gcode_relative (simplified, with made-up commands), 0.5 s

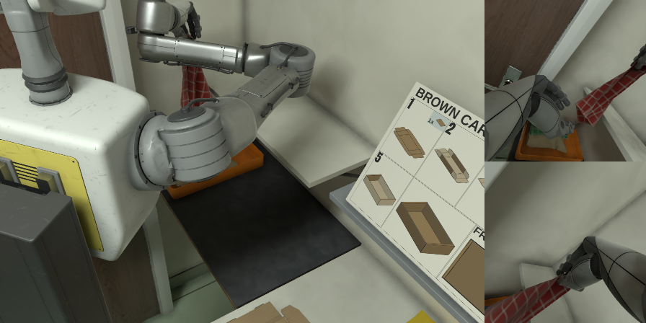R 645 38 545, 47 -14 -87, 88 19 44, 0, tips 17 41 135, 26 54 136, 6 52 136, -11 51 131. L 492 66 350, 82 -48 -30, -51 -86 0, 33, tips 15 -27 134, 25 -77 135, 6 -77 135, -11 -77 131. Base. Camera -462 -523 1108, 72 27 -64, 34 -94 -1

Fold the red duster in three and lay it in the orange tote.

T1 G91 G1 X0.4 Y-0.1 Z-0.2
T2 G91 G1 X26.6 Y-5.9 Z16.2 A-0.5 B-1.0 C7.4 S33.9
T2 M100 (thumb) 0.6 1.8 0.0
